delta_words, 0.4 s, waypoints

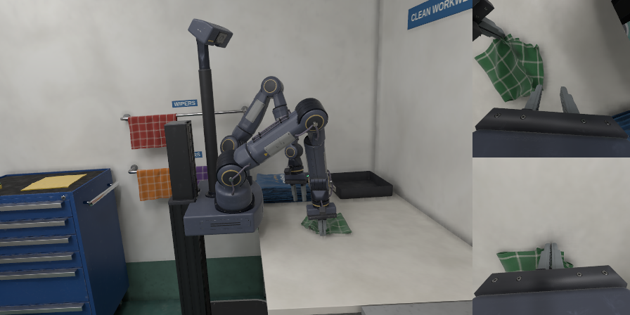R 315 606 1189, 7 99 7, -99 7 8, 2. L 261 528 1384, 7 99 -14, -75 15 64, 36. Base. Camera 1420, -1 22 98, 100 7 0

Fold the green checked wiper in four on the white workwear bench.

R right 6 up 31 near 5 tipaway 0 close 2 L down 5 near 15 ccw 6 tipleft 1 B500500500
